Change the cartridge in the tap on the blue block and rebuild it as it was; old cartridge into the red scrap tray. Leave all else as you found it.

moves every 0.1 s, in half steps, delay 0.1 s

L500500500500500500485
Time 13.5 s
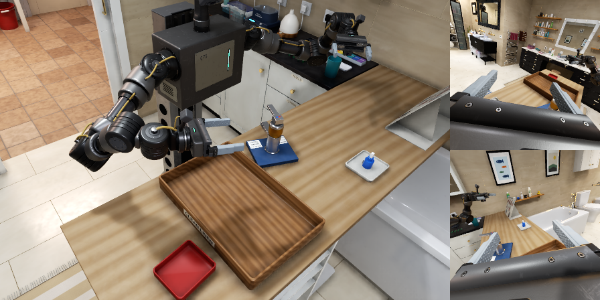C542 R515636421596507529529494405110e407669432 L624627527483507402402503518110e622671629

R500502503500500503500 L497500497503500500500
R500504506500502506500 L490502494506498500500
R500508508503506511500 L475502486511498502500
R501512514507508519500 L460504475519498503500
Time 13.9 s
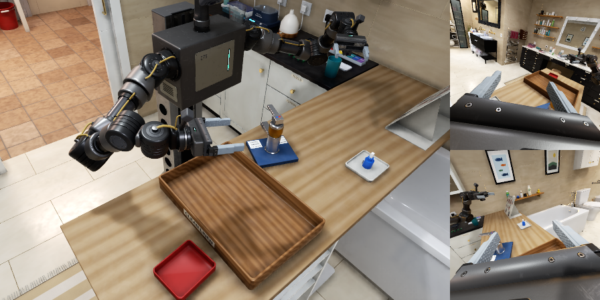C542 R516637422596510527528495404110e407668432 L622627526483510402401502517095e623670628

R503516524509512529500 L443506465527494503500e519436466
R503522532511516539500 L428508455536492502500e522402463
R504528538513522546500 L412510448546490503500e521374444
R502532542514526550500e529436480 L403510443550488504500e512348417
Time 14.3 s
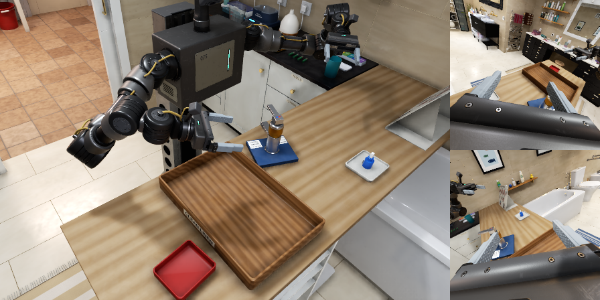C542 R516641428593531519517508402110e408661430 L608628517487532406401496512095e627653619

R503536545514530553500e533420481 L396512439554486503500e497330398
R501540547513534554500e541404481 L390512437555484504500e472312387
R498540547512536553500e553400483 L392516441555482501500e448312387
R497536543508538548500e552390490 L401522446551482500500e429330394
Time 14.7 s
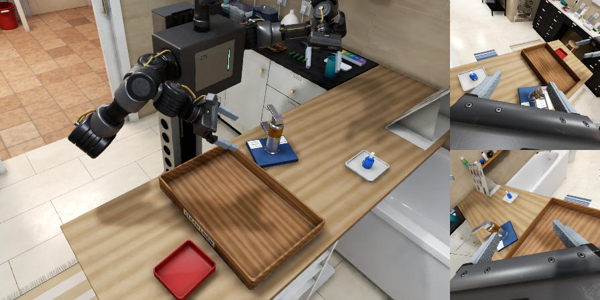C542 R517649437579562504490518402110e416644426 L588631505495563423400491500095e623619598

R498532541508538545500e547374502 L406530449548482500500e413352399
R498530541505538545500e549354514 L408544450547482502500e401370398
R495528541504540544500e560348526 L409558451545482500500e388388397
R494526540501540541500e570358536 L417574455541482499500e388414403
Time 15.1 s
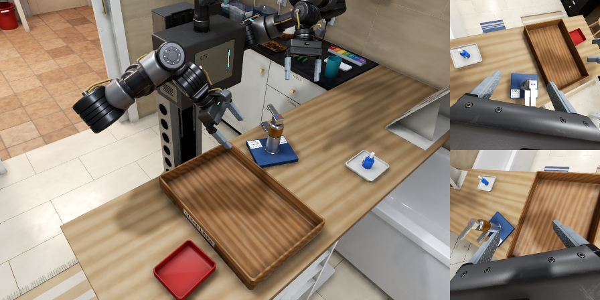C542 R516654444560580491464516408110e423626427 L572638496502582443401493487095e610598583

R494524537501540538500e578374542 L424584459537484498500e390438407
R495518530499534531500e573400541 L442578469530488497500e411464423
R497514524500528524500e562424539 L456564477521492497500e437488436
R500510518498520517500e546446530 L472546486511494499500
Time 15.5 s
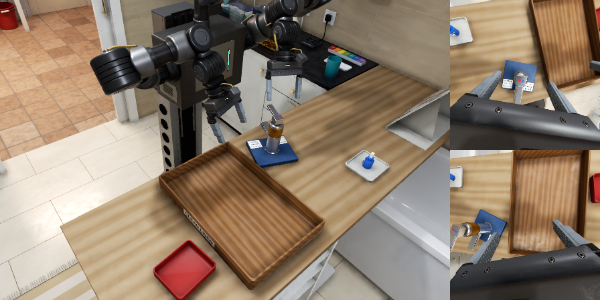C542 R515659451534591478438504421110e440598436 L557654488508594466403499475095e586584562

R499506513499512510500e528466522 L485530492506496500500
Re513482512 L496514499
R500500503500502503500
hold
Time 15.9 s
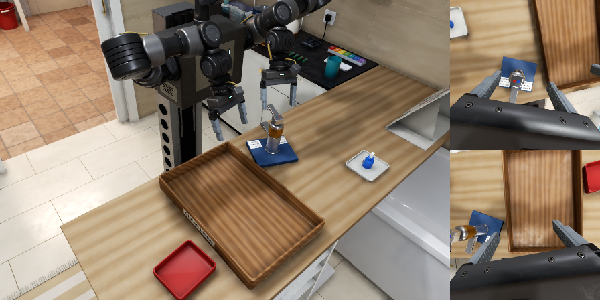C542 R515660452528593475434500425110e444593439 L555658487509594468404500473095e585585559

R500500500
hold
L501502501501500501463
L505508507
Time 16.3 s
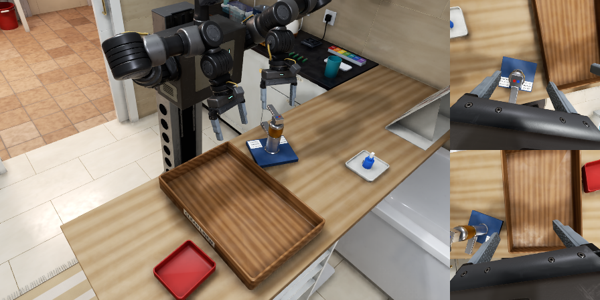C542 R515660452527593475434500425110e444593439 L555658487509594468404500473095e585585559

L511518512
L517530520500498500500
L517542520
L514554515501498501500
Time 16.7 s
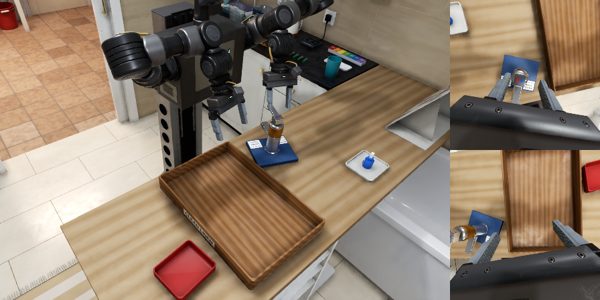C542 R515660452528593475434500425110e444593439 L558663490509595469404500472058e589588560

L505558507501500501490
L501554501
L500542500
L500528500
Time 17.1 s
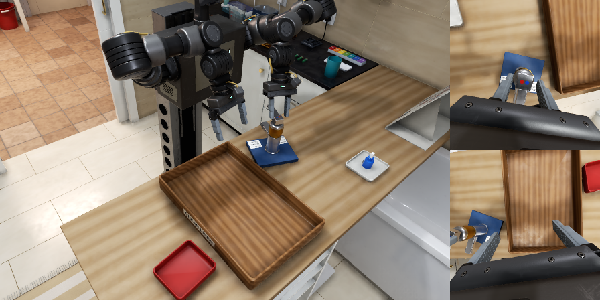C542 R515660452528593476434500425110e444593439 L559673491508595470404499472048e592593558

L499516501
hold
hold
hold
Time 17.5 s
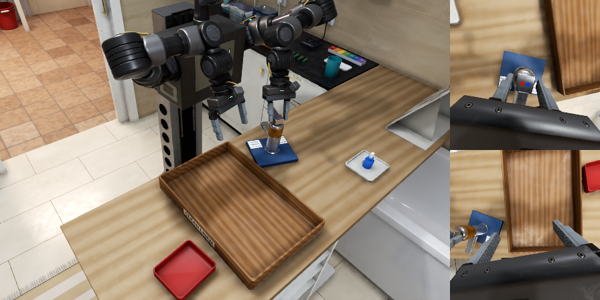C542 R515660452528593475434500425110e444593439 L558676491508595470404499472048e593595556

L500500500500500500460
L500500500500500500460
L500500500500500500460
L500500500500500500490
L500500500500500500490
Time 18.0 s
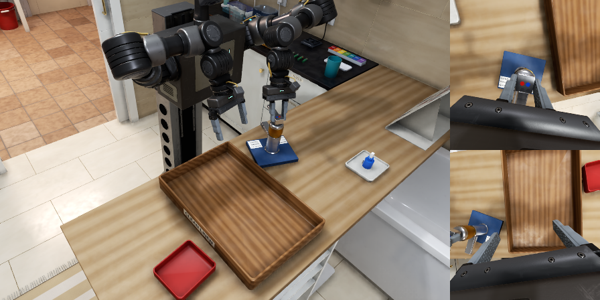C542 R515660452528593475434500425110e444593439 L559676491508595470404499472033e593595556

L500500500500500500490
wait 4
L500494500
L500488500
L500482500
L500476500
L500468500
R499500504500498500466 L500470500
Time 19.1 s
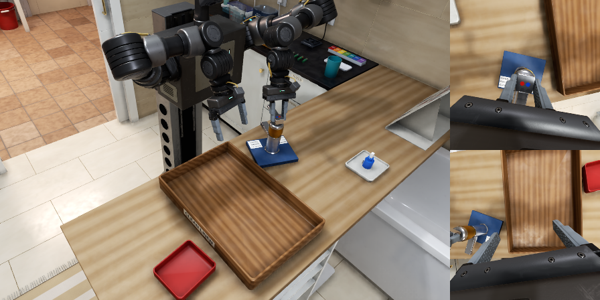C542 R515660452527593476434500425110e444593439 L559673491508595470404499472034e592594557

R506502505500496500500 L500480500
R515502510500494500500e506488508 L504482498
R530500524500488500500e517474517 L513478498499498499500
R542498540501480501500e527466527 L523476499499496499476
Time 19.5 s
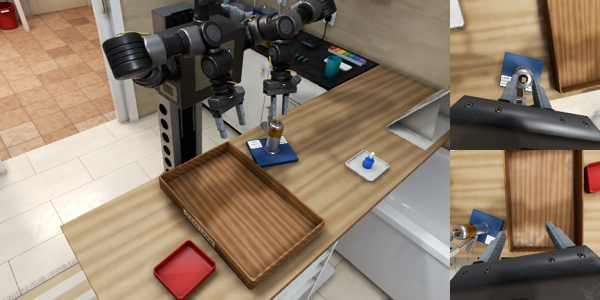C542 R517660454528593476436500423076e446591441 L559669491508595470404500472024e591591559

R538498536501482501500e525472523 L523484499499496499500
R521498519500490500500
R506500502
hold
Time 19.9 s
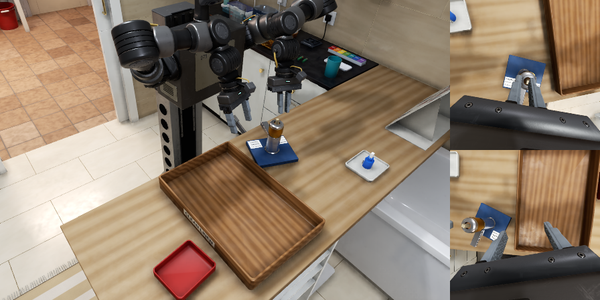C542 R523660459530593479444500417076e449587444 L563666491510595469405500470001e592591560

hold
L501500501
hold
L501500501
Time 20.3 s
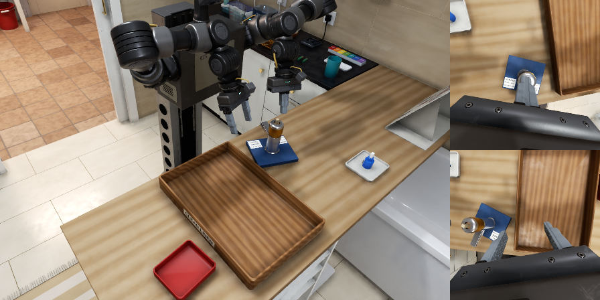C542 R522660459530593479444500417076e449587444 L562666491510595469405500470000e592591560

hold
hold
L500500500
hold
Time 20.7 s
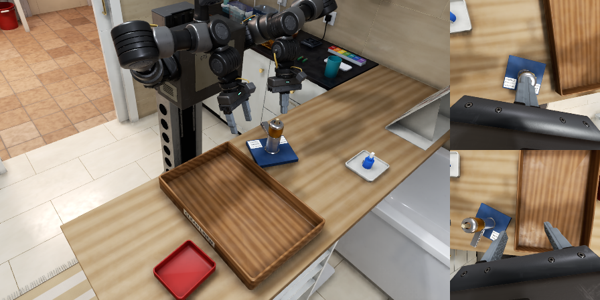C542 R522660459530593480444500417076e449587444 L562666491510595469405500470000e592591560

hold
B493500500
B482500500
B469500500
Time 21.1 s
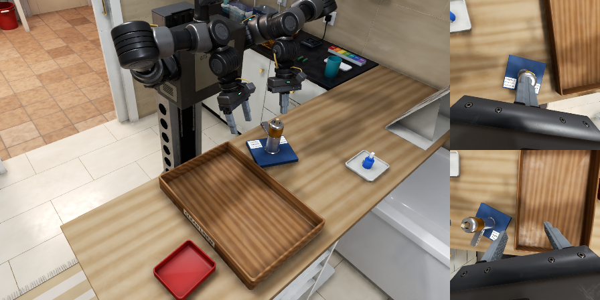C542 R521661460530593480444500417076e447587446 L561667492509595469405500470000e590591562

B458500500
B448500500
B442500500
B438500500
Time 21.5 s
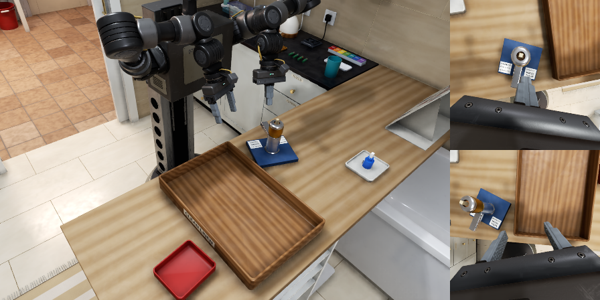C542 R505660476530593480444500417076e432587461 L545667508510595469405500470000e575591577

B435500500
B435500500
B440500500
B446500500
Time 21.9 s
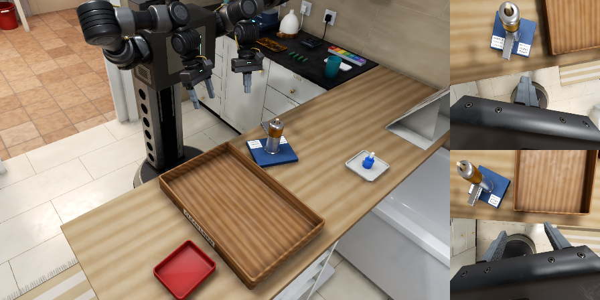C542 R486659496530593479444500417076e413587480 L526666527510595469405500470000e556591597

B455500501
B466500501
B479500500
B491500500
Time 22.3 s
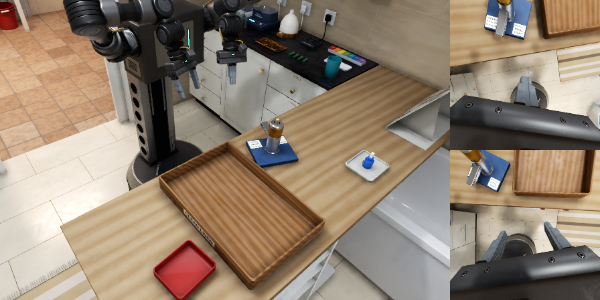C542 R475659507530593479444500417076e402587491 L515666539510594469405500470000e545591608

hold
hold
hold
hold
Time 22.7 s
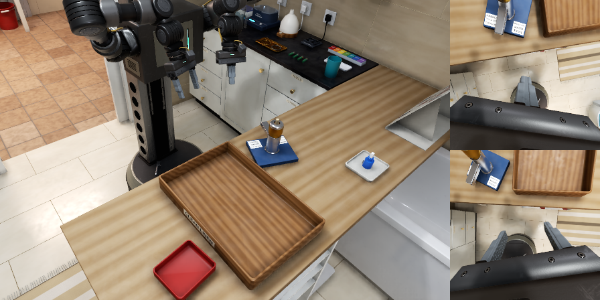C542 R476660506530593480444500417076e402587491 L516667538510595469405500470000e545591608

hold
hold
hold
R500508500501504501479
